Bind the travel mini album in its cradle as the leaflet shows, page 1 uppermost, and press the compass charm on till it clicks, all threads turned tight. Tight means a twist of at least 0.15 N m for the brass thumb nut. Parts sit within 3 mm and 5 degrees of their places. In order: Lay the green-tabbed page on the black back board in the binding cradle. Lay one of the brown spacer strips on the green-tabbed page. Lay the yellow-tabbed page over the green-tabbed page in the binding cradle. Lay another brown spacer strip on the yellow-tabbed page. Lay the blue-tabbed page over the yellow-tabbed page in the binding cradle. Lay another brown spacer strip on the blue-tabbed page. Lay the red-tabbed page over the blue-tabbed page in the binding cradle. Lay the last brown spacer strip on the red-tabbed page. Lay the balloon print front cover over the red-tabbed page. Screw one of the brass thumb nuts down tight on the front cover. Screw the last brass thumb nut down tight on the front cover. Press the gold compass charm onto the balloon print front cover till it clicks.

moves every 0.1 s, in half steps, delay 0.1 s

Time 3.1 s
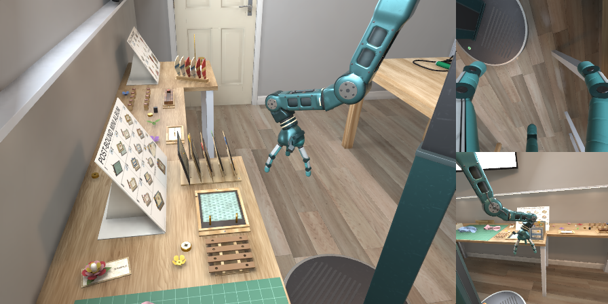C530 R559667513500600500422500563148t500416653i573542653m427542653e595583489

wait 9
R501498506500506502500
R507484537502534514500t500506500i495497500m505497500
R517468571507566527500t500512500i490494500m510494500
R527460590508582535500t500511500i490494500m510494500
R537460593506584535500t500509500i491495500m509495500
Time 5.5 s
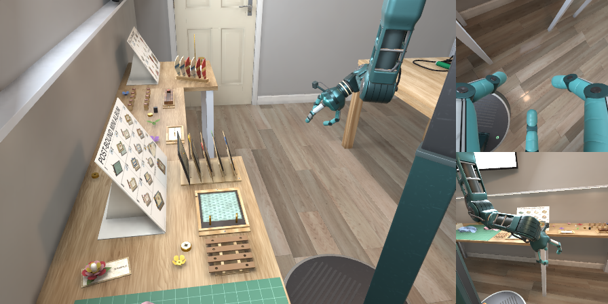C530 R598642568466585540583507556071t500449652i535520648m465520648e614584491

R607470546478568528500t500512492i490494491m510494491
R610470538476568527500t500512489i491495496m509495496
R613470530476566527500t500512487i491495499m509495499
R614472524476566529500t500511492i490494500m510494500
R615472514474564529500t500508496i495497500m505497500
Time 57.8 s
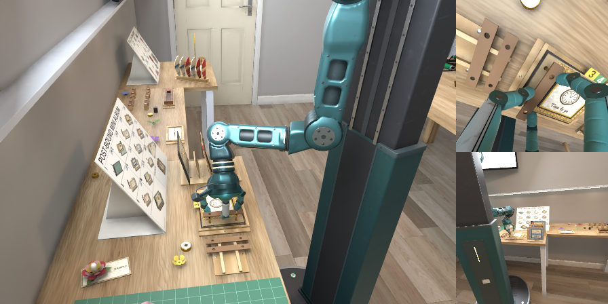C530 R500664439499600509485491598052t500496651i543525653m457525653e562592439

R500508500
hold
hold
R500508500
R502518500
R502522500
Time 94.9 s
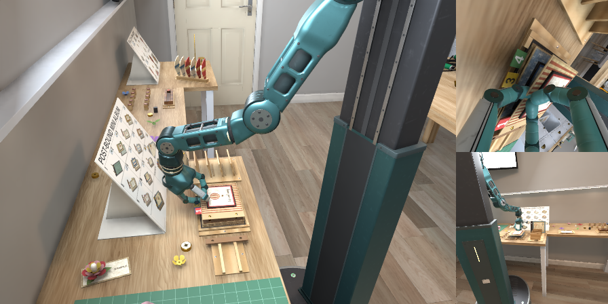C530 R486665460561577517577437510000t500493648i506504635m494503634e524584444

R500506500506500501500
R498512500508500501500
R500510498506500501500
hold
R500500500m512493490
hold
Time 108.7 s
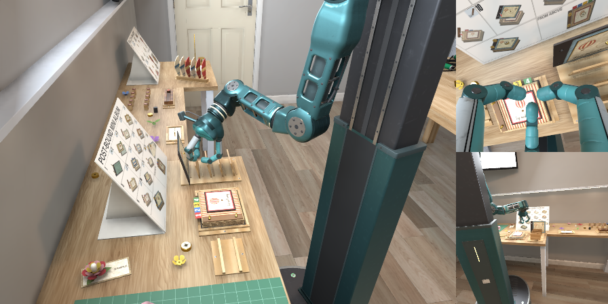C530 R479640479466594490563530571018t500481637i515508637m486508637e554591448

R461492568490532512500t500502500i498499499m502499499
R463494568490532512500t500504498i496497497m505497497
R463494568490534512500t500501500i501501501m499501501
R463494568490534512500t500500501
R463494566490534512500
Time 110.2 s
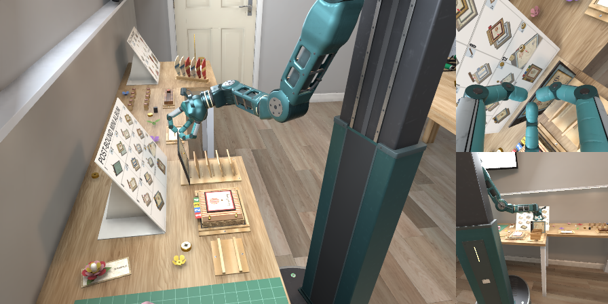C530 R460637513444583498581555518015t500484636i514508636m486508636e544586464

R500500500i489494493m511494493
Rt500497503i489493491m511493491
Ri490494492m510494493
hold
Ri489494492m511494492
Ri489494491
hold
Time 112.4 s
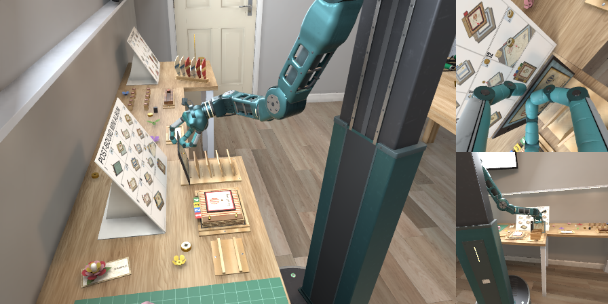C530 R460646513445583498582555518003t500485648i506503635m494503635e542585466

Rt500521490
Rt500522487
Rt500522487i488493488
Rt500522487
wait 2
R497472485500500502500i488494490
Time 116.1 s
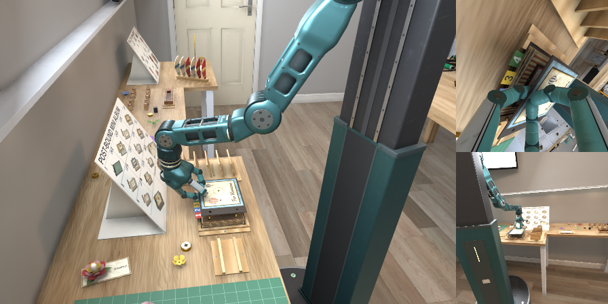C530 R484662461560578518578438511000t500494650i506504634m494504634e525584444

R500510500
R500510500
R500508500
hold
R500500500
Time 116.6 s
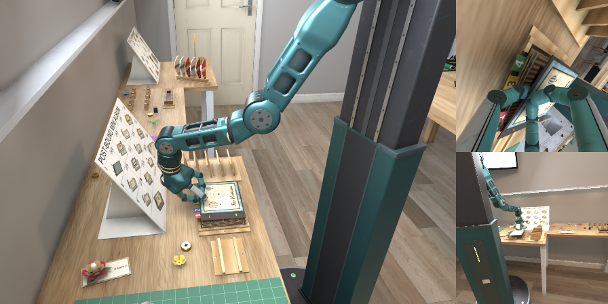C530 R484665461560578520578438508000t500494650i506504634m494504634e524584443

hold
hold
R500502500504500501500
R500504500508500499500
R502502500508498499500
R500500498
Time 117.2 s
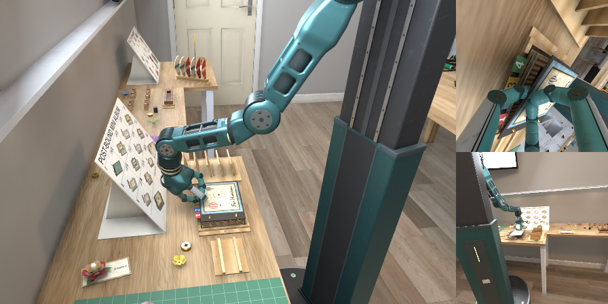C530 R484666461560577522578438506000t500494650i506504634m494504634e524583443

hold
hold
hold
Rt500498484i503502503m497502503
Rt500491481i508505503m492505503
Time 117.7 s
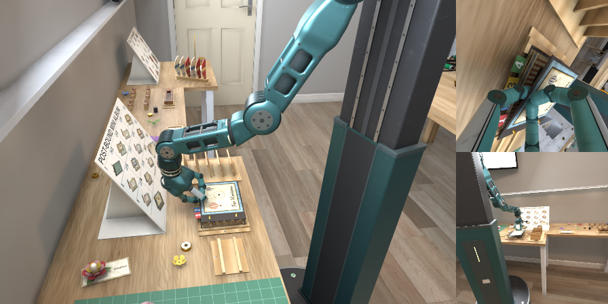C530 R484666461559577524578438505000t500494649i506504634m494504634e524584442

Rt500481480i513508503m487508503
Rt500480484i519511503m481511504
Rt500485490i517510502m482510503
R500500500t500496503i507504501m492505501
R500500500t500504508i501500500m499500500
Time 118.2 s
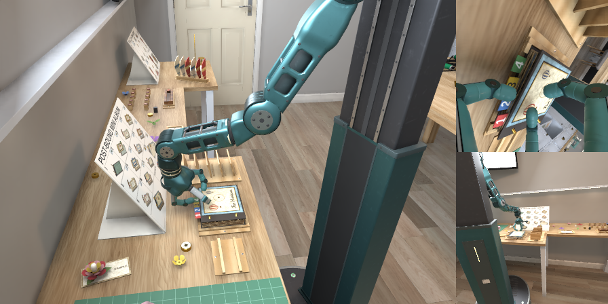C530 R484666461559577524578438505045t500467627i525515637m475515637e524584442

R496500499t500506508i498499500
Rm502499500
R496498499t500502502
hold
hold
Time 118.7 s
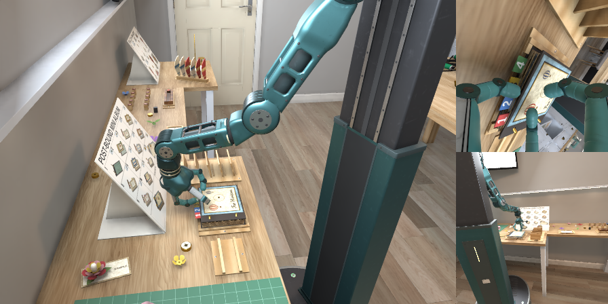C530 R484665461559577524578438505039t500473636i524514637m476514637e523583442

hold
R494484499t500500499i498499499m502499499
R487468495498496502500t500503499i495497498m505497498
R485468481486470510500t500500499i499499499m501499499
R488478465473440515500t500500501i501500501m499501501
R492484456468422518500
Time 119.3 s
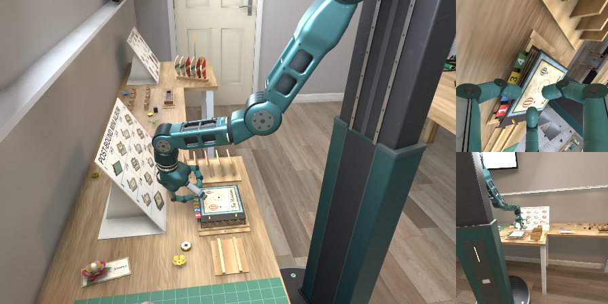C530 R481661459555580525579441515033t500474636i521512635m479512635e526585442

R490486453472416517500
R492488454477416516500
R492490456479416514500
R492490456483414513500
R494490456488414512500
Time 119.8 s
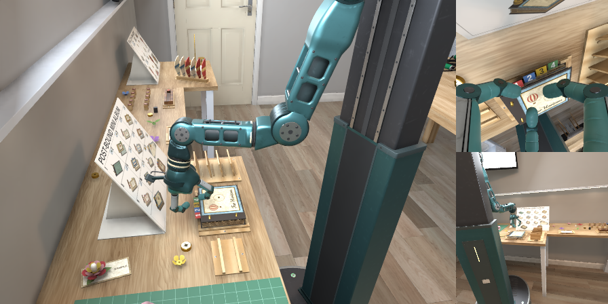C530 R478657447518593533550463578036t500473637i523513637m477513637e542590440

R496492457492414509500
R498494455497412507500
R496492455503412507500
R498492455505412507500
R500494455509414506500
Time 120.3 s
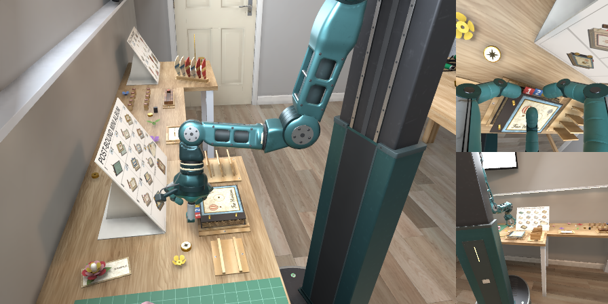C530 R476655435484594529480468593036t500473637i523513637m477513637e547591438

R502496456511414504500
R501494453516412503500
R503494454518414503500
R503494454520416502500
R504496454522416500500
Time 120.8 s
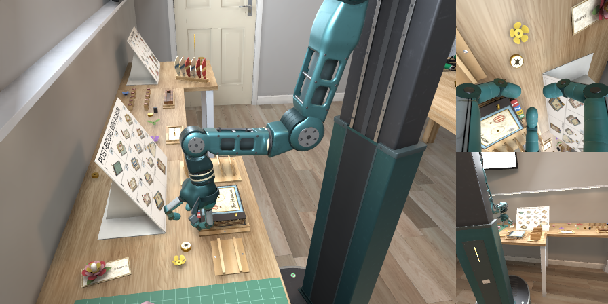C530 R475653423461590517422458546036t500473637i523513637m477513637e548591436

R506496454524416500500
R509496453527416499500
R511496453529416499500
R509496453529416497500
R510496455529416497500
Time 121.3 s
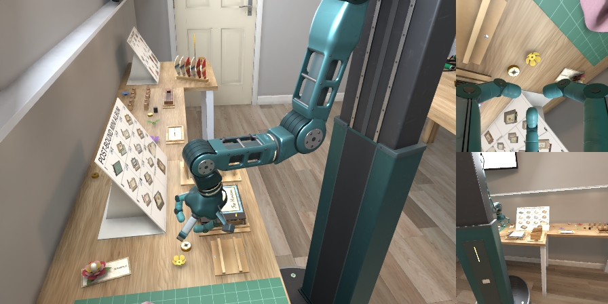C530 R477652410453588504416456469036t500473637i523513637m477513637e548591432

R510496455529418497500
R514498456529418495500
R515498454529418495500
R517498454530416493500
R516498456530416493500
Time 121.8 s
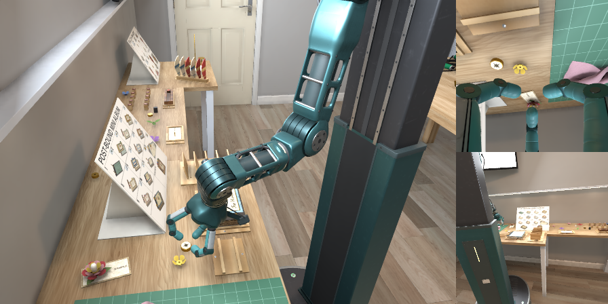C530 R480651398458590493464476410036t500473637i523513637m477513637e549591428

R518500457528416493500
R520500457528418493500
R522500459526416491500
R520500457525416488500
R522502459523416488500
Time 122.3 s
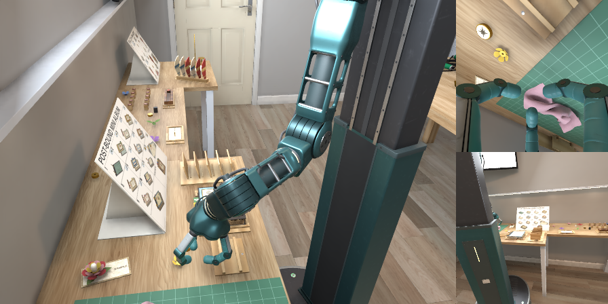C530 R485651386472595490538501407036t500473637i523513637m477513637e551591426

R524502460521416488500
R526502460521416486500
R526502460519416485500
R526504460515416483500
R525504464513420484500
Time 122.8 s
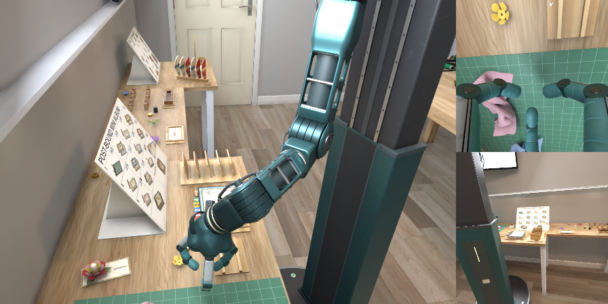C530 R492652375491599495592507462036t500473637i523513637m477513637e552591425

R515502476508448489500
hold
hold
R502500502
B500500499
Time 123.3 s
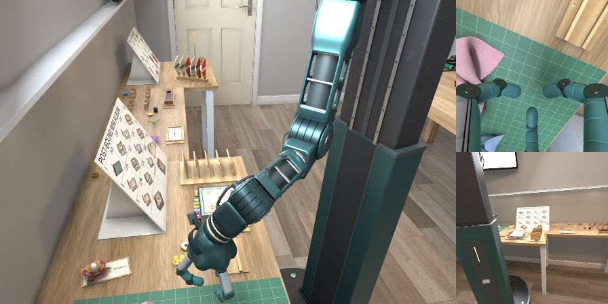C530 R496652370500600500600500500036t500473637i523513637m477513637e551590424

B496500494
B490500485
B482500476
R502498502 B474501468
B467501460
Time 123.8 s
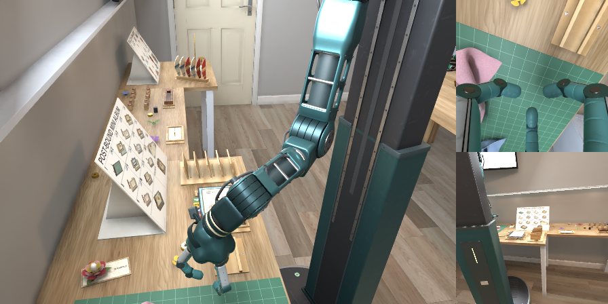C530 R495653376500600500600500494036t500473637i523513637m477513637e554590427

B461501453
R502498502 B456501445
B451502436
B448502429
B445503424
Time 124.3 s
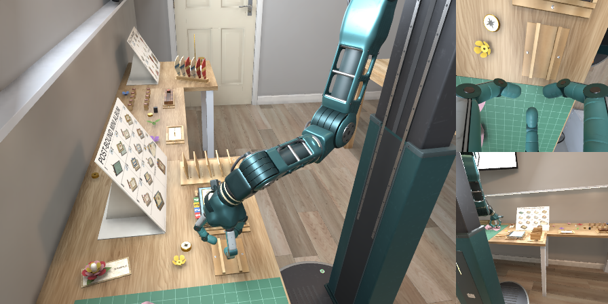C530 R503652402500600500596500474036t500473637i523513637m477513637e570590440

B443503421
B443503420
B444503420
B446504420
B449503425
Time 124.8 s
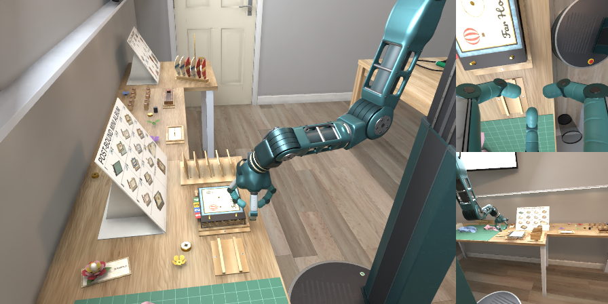C530 R522652434500600500585500447036t500473637i523513637m477513637e598590451

B452503432
B456503438
B462502445
B469502456
B476501466
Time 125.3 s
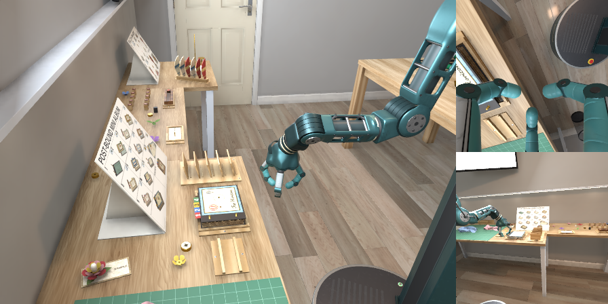C530 R545652456500600500569500428036t500473637i523513637m477513637e622590454

B483501476
R496502498 B490501487
hold
hold
hold
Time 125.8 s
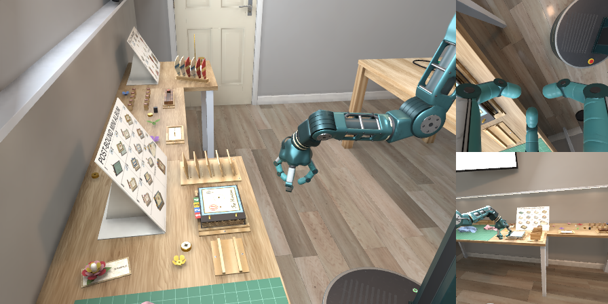C530 R553652461500600500564500423036t500473637i523513637m477513637e630590453

hold
hold
hold
hold
hold
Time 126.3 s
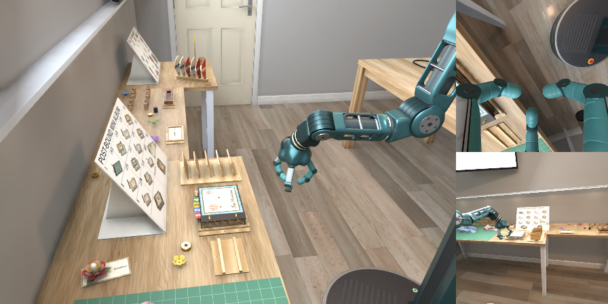C530 R552652461500600500564500423036t500473637i523513637m477513637e629590454

hold
B501500498
B505500493
B512500484
B520499472
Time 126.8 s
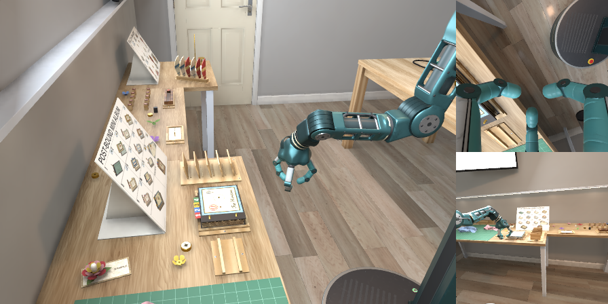C530 R552652462500600500563500423036t500473637i523513637m477513637e629590454

R495502504 B527499459
B533498450
B538498441
R500500503 B543497434
B548496428
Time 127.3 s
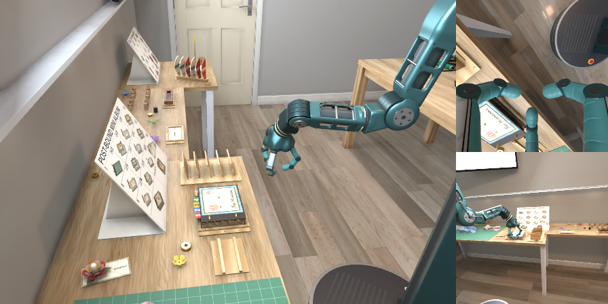C530 R542652484500600500553500415036t500473637i523513637m477513637e617590466

B553495423
R499502504 B556495421
B559494418
B561494416
B562494416
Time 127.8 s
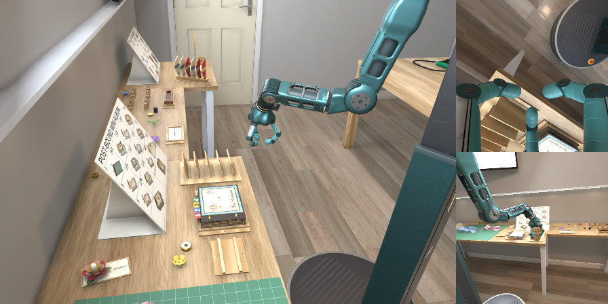C530 R533652531500600500527500404036t500473637i523513637m477513637e601590493

B562494417
B561494417
B559494421
B557494425
B555495430
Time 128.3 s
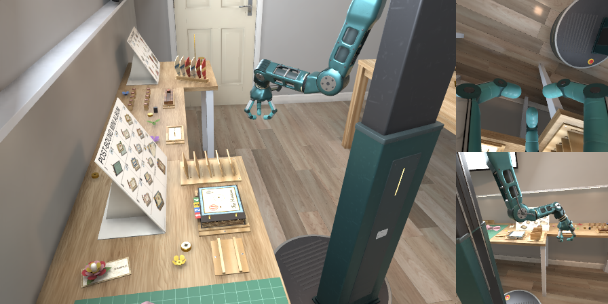C530 R539652586500600500496500400036t500473637i523513637m477513637e591590529

B551496436
B546496441
B541496446
B535497454
R500498496 B529497464
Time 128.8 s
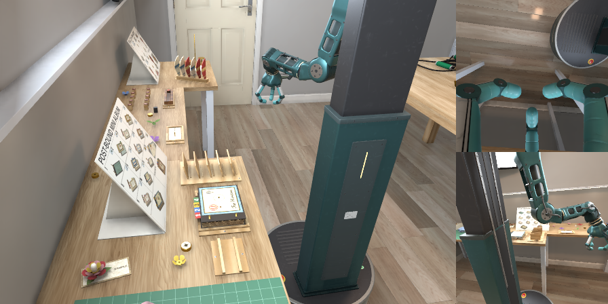C530 R555652627500600500472500404036t500473637i523513637m477513637e592590559

B523498473
B516498483
R497500496 B509498492
hold
hold
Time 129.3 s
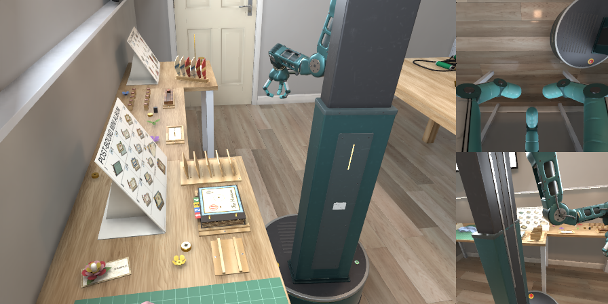C530 R564653643500600500462499407036t500473637i523513637m477513637e594590571

hold
hold
R500500502
hold
hold
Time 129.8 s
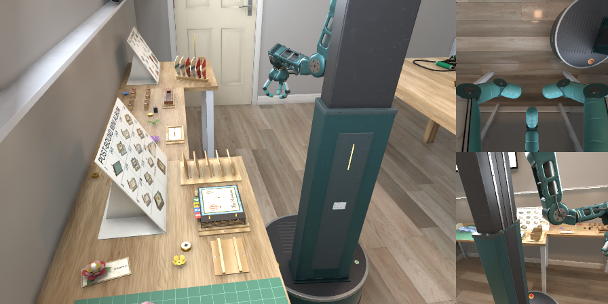C530 R564652642500600500463500407036t500473637i523513637m477513637e594590571

hold
hold
B501500501
B504500506
B510500515
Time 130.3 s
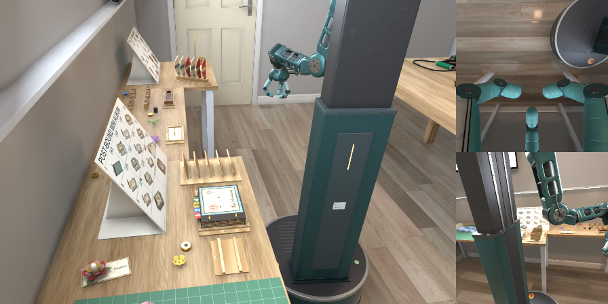C530 R564652642500600500462500407036t500473637i523513637m477513637e594590571

B517500525
R498502502 B523501536
B528501547
B533502555
R498500500 B539503563
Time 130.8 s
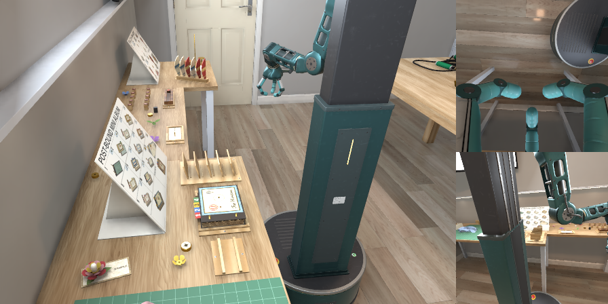C530 R556652648500600500469500405036t500473637i523513637m477513637e591590579

B543504568
B548504573
B552505576
R498502502 B555506581
B557506583
